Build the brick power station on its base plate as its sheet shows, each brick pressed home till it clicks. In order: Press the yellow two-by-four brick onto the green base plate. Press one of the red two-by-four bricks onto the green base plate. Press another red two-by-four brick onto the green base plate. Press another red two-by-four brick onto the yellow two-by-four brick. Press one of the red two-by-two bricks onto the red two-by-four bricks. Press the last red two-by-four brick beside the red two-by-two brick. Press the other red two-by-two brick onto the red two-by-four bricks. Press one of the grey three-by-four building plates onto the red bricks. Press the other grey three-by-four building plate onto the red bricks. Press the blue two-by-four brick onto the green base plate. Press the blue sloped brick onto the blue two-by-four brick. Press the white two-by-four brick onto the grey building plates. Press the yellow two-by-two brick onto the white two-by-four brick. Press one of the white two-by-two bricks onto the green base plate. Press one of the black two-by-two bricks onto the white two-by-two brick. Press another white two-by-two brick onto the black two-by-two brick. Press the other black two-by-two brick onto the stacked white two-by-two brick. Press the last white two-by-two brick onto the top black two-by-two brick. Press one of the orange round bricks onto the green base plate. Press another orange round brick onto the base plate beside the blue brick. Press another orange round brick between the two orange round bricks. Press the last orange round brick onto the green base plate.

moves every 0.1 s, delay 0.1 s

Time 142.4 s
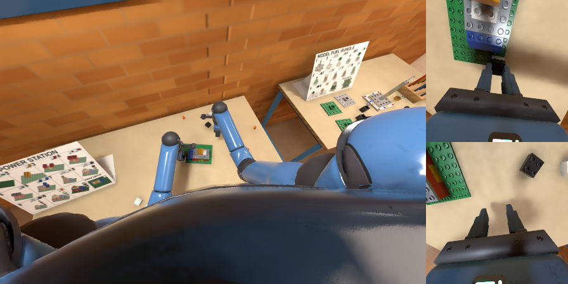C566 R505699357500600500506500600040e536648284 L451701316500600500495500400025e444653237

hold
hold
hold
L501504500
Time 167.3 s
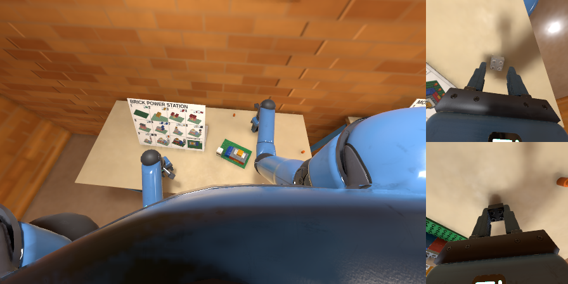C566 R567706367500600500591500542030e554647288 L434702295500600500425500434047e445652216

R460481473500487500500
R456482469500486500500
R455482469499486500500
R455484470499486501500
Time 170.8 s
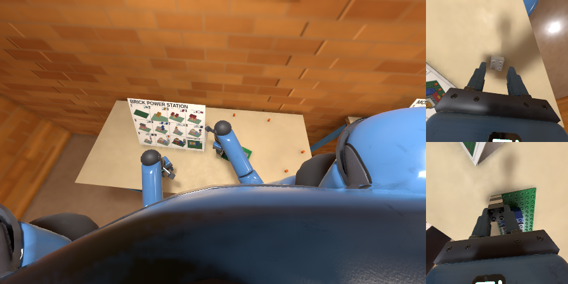C566 R508695327500600501548500588030e546653258 L434702295500600500425500434047e445652216

R500509500
R501509500
hold
hold
R500505500 L500513501
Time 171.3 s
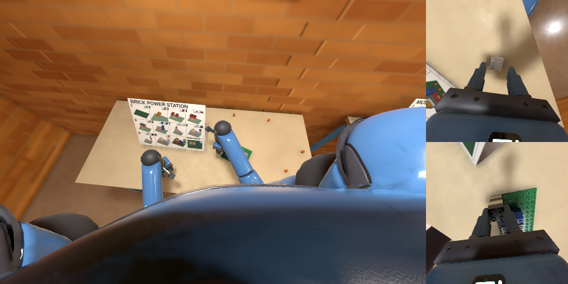C566 R508695327500600500548500588030e546653259 L434702295500600501425500434047e445652217

R500501500 L501524501
R500500500 L501521501
L500512501500501500500
L500506500
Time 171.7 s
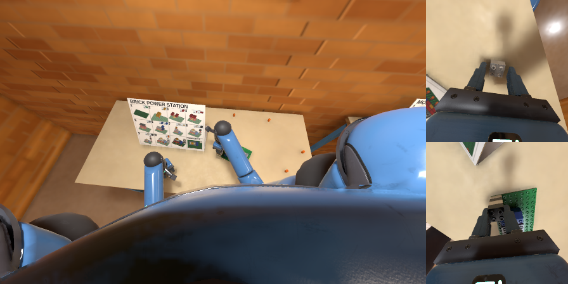C566 R508695326500600500548500588030e546653258 L434709295500600500425500434047e445652215

R500500499500500500510 L500503500500500500460
L500502500500500500460
L500500500500500500460
L500500500500500500460
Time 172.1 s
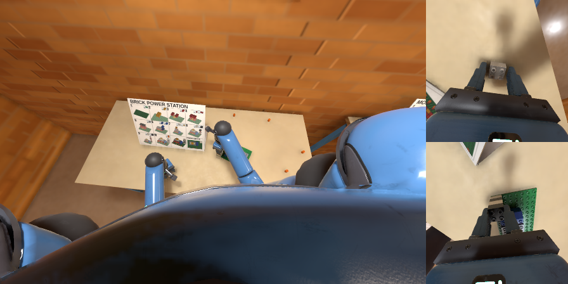C566 R508695326500600500548500588034e546653258 L434711295500600500425500434033e445652216

hold
hold
R500499500
R500492501
R500484501
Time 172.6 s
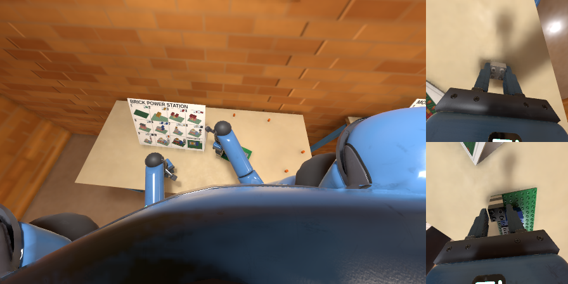C566 R508695326500600500548500588040e546653258 L434711295500600500425500434031e445652216

R500484500
R502488499500500500490
R510492499
R520495498 L500498499
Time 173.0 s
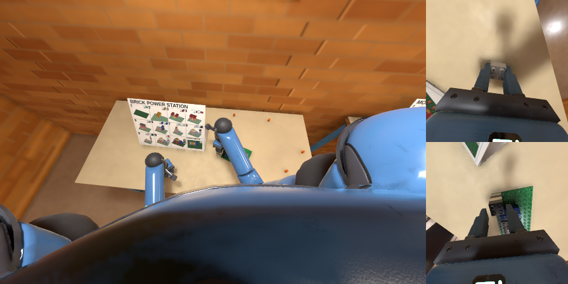C566 R508689326500600500548500588040e545653259 L434711295500600500425500434031e445652216

R536498497 L500492499
R551500495 L502485500
R557500493 L509481504500499500500
R558500492 L519479509500497500500
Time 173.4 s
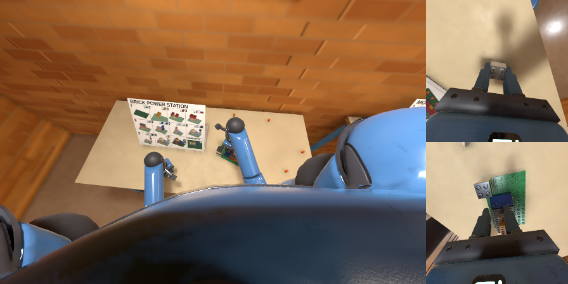C566 R524688325499600500548500588030e549653253 L434708295500600500425500434031e445652215

R557500492 L535477515500495500500
R557499491 L549476520500493500500
R557499490 L554476523500492499500
R557500488 L555478524499492499500
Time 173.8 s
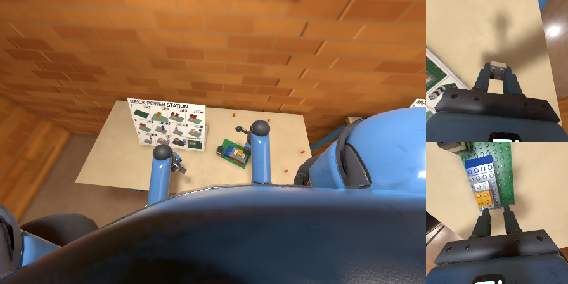C566 R552687321499600500548500588030e547653245 L452696302499600501431500428031e442653226

R557501486 L555479523499493499500
R556504484 L555481523500493499500
R555509482 L555485523500492499500
R555513480 L555488523500492499500
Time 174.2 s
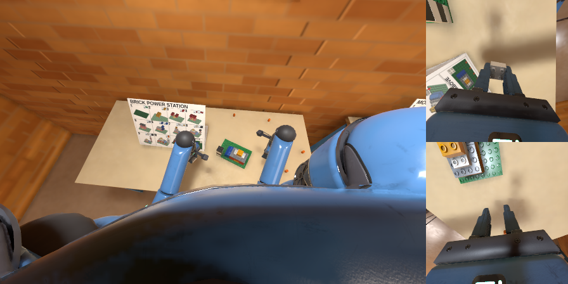C566 R576688315499600500548500588030e543653246 L476688313499600500440500420031e449652244

R554516477 L555492523500492499500
R551517474 L553496523500493500500
R542518475 L546498520500494500500
R532517479 L536498515501495499500
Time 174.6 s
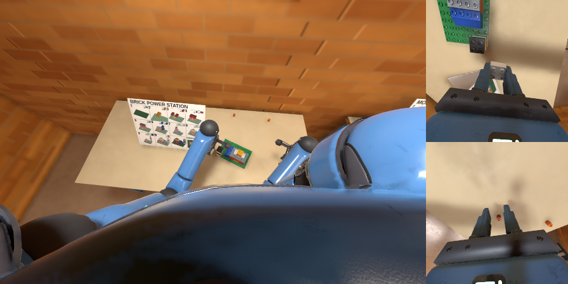C566 R599696304499600501548500588030e543653250 L499685322499600499449499414031e461647259

R520514485 L523497510501496499500
R510511491 L512498506
R504506496 L504503502
L501507501
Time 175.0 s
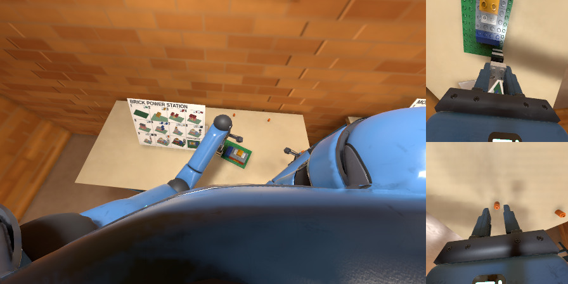C566 R606701299499600500548500588030e543653251 L508684326499600500453500412031e464645262

L500509500
L500508500
L500506500
L499504500
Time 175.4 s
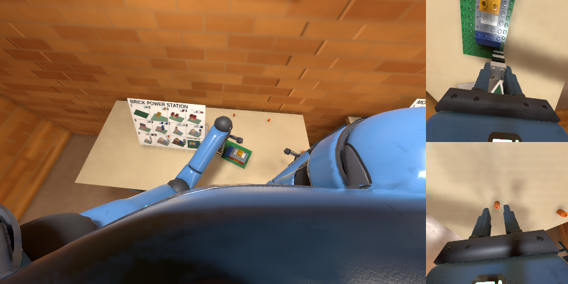C566 R607702299500600500548500588030e544653251 L508687326500600500453500412031e464645262

hold
hold
L500500500
hold
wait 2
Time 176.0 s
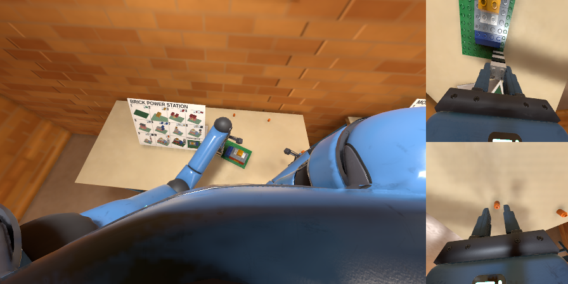C566 R607702299500600500548500588030e543653251 L508689326500600500453500412031e464645262

L500500500
L500501499
L501502499
hold
L499501500
hold
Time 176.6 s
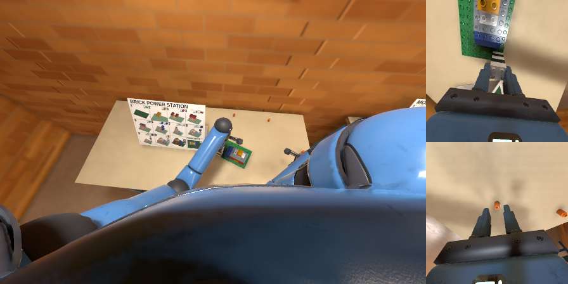C566 R607702299500600500548500588030e544653251 L508689326500600500453500412031e464645261

L499501500
L500501501
L500504500
L500507500
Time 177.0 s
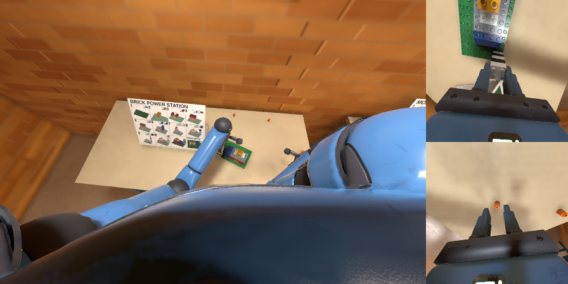C566 R607702299500600500548500588030e544653251 L508689327500600500453500412031e464645262

L500510500
L500511500
L500512500
hold
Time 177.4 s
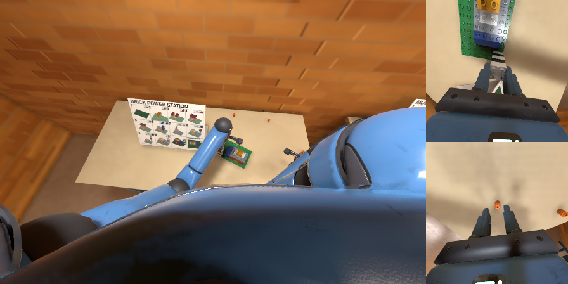C566 R607702299500600500548500588030e544653252 L509689327499600501453500412031e465645263

hold
L500506500
L500502499
L500499500
L499498500
hold
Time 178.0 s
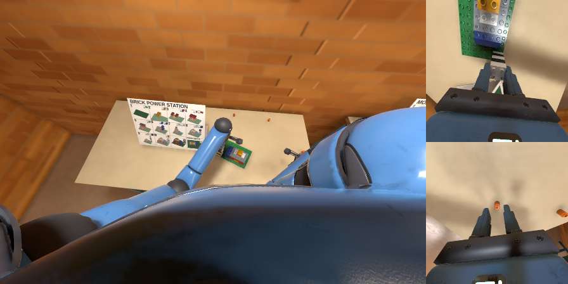C566 R607701299500600500548500588030e543653251 L508689326500600500453500412031e464645261

L500500499
hold
L500502500
L499502500
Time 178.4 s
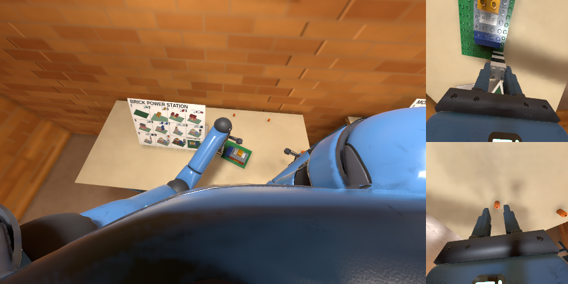C566 R607701299500600500548500588030e544653251 L508689326500600500453500412031e464645262

hold
hold
L500501500
L500504500
L500507500
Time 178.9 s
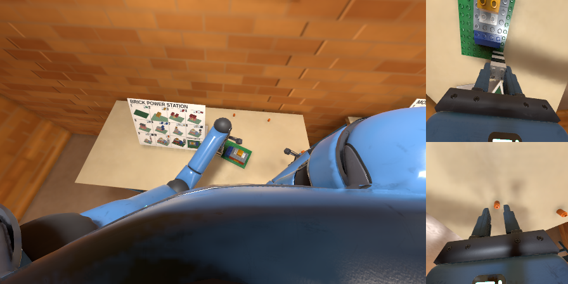C566 R607701299500600500548500588030e544653251 L508690327500600500453500412031e464645262

L500509500
L500509500
L500508500
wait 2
R500513501 L500504500
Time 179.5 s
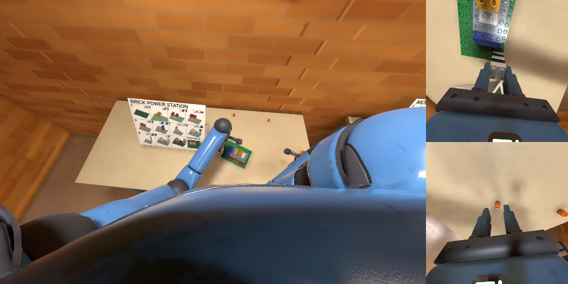C566 R607702299500600500548500588030e544653252 L508690327500600500453500412031e464645262

R500524501 L500500500
R500521501
R500513500
R499507499
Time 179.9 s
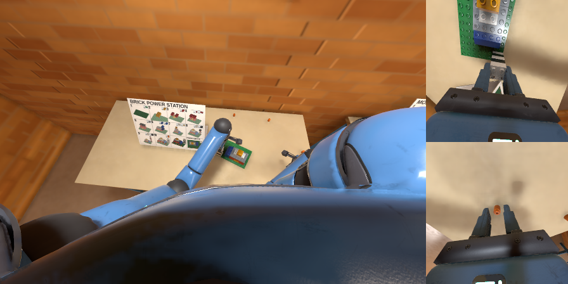C566 R607709299500600500548500588030e543653251 L508690326500600500453500412031e464645261

R499503500
hold
R501501500
R501500500500499500470 L500500500500500500510
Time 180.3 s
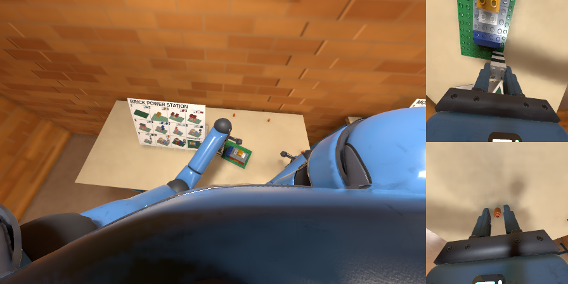C566 R606711299500600500548500588030e543653251 L508690327500600500453500412031e464645261

hold
R500500500500500500500
hold
hold
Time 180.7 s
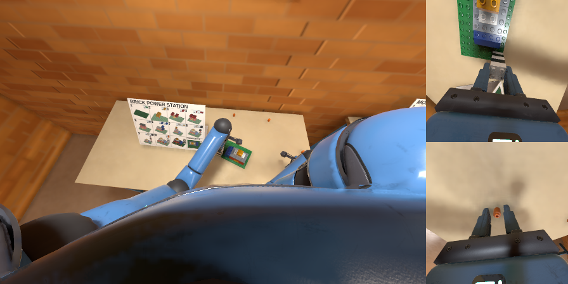C566 R607711299500600500547500588027e543653251 L508690326500600500453500412040e464645261

hold
R500498500 L500498499
R500492500 L500491499
R499485501 L500485500
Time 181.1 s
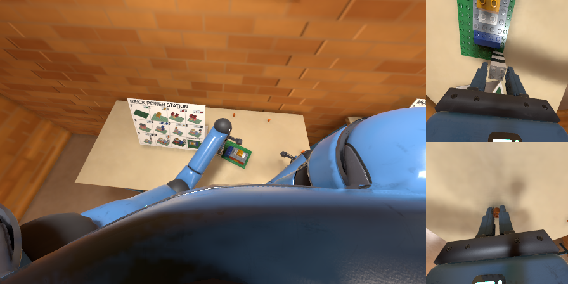C566 R607711299500600500547500588014e543653251 L508690326500600500453500412041e464645261

R492481504 L500486500
R483480510 L498490500
R470484518 L492493497
R459490525 L484495493
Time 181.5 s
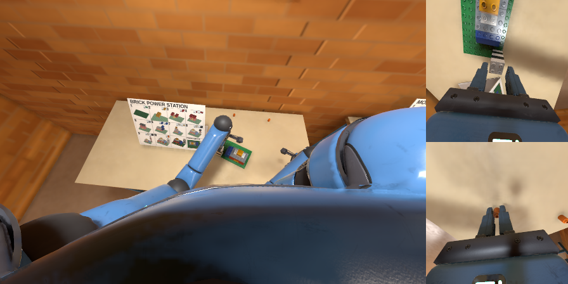C566 R603703301500600500547500588014e542653250 L508685326500600500453500412041e464645262

R454494528 L470499486
R453496529 L458501481
R453498528 L454505479
R454500528 L454510479
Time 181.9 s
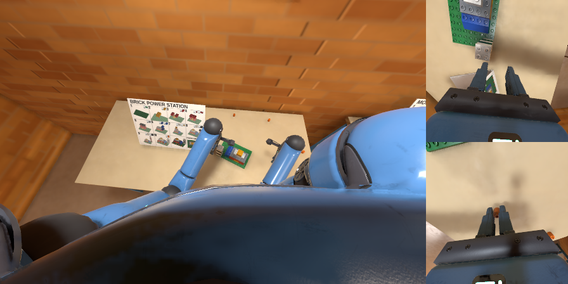C566 R584700313501600500547500588014e543653245 L495684321500600500453500412041e457649255

R454504529 L454515479
R455506528 L455519480
R461506524 L462523483
R470505519 L470525487
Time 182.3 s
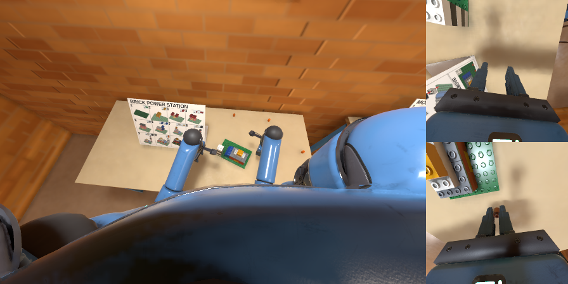C566 R561701326501600500547500588014e547653249 L473691310500600500453500412041e445653236

R481504513 L480520491
R489503507 L489513495
R495505503 L496506498
R499509501
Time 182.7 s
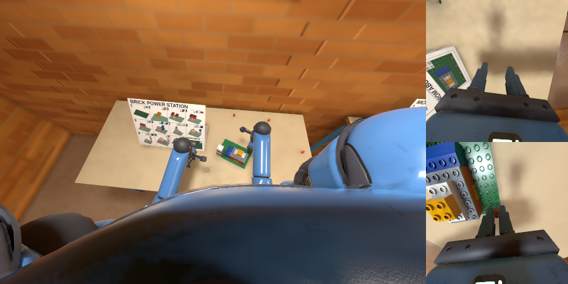C566 R554703331500600500547500588014e548653252 L465699307500600500453500412041e443653231

R501510500
R500508500 L500500500
R500505500
R500503500
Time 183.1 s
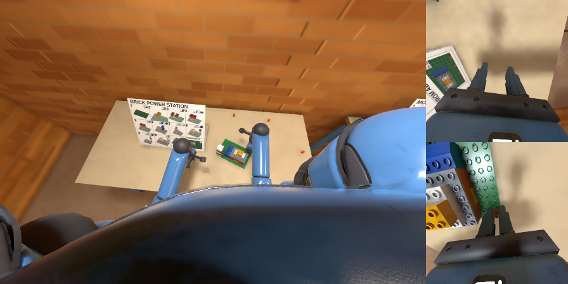C566 R554707331500600500547500588014e548653252 L465699307500600500453500412041e443653231

R500502500
R500501500
hold
hold
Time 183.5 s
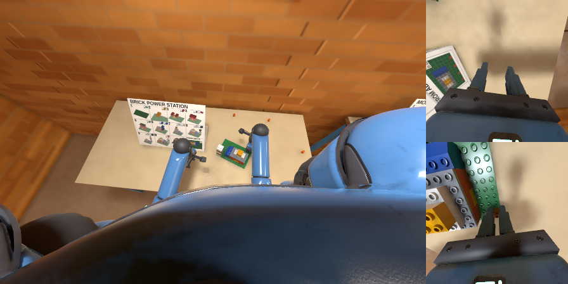C566 R554708331500600500547500588014e548653252 L465699307500600500453500412041e443653231

R500501500
R500502501
R500502501
hold
R501501500
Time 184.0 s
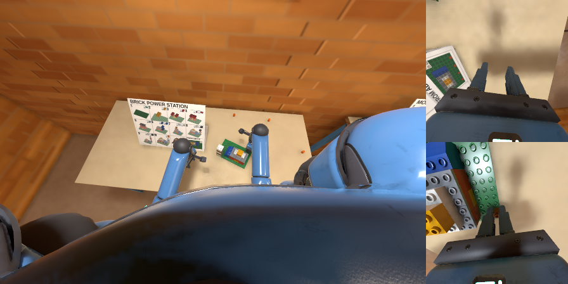C566 R554708332500600500547500588014e548653252 L465699307500600500453500412041e443653231

hold
R501501499
R500502499
R500504499
R500505500
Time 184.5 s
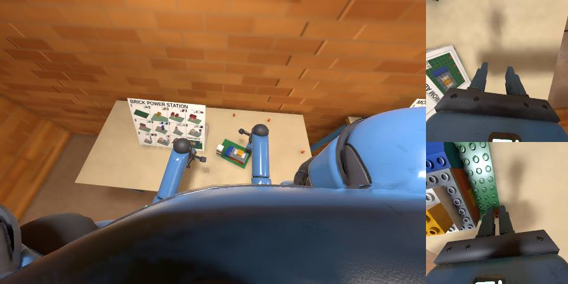C566 R554709332500600500547500588014e548653252 L465699307500600500453500412041e443653231

R500505500
R500505500
hold
hold
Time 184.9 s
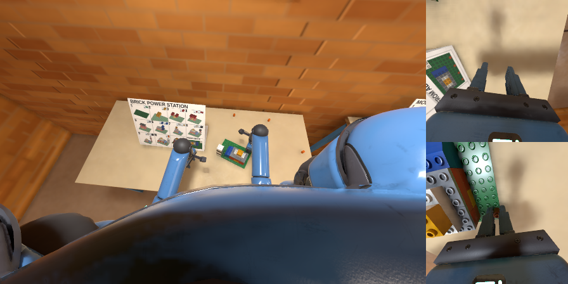C566 R554710332500600500547500588014e548653253 L466699307500600500453500412041e443653232

R500502500
R500500500500500500510
hold
hold
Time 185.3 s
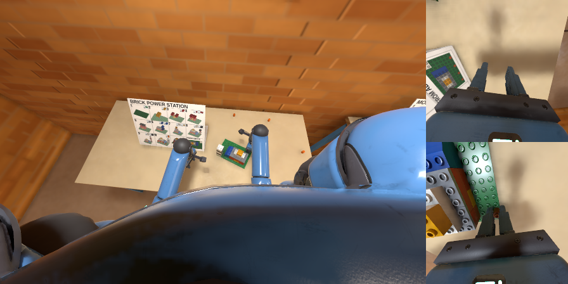C566 R554710331500600500547500588014e548653252 L465699307500600500453500412041e443653231

hold
hold
hold
R500498500
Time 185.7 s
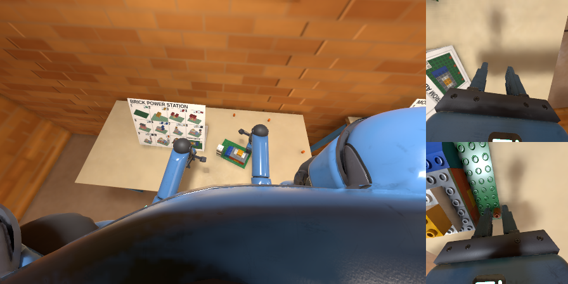C566 R554710332500600500547500588024e548653252 L465699307500600500453500412041e443653231

R500491500
R500485500
R500485500
R501489500500500500506
